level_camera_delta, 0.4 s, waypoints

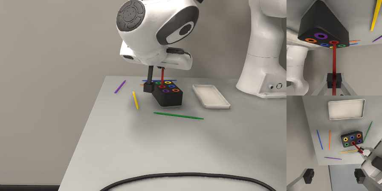R 96 61 838, 0 100 0, -4 0 -100, 80. L 65 196 714, 33 57 75, -92 1 39, 6. Camera 1146, 1 39 92, 100 -3 0

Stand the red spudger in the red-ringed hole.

L500500500500500500528
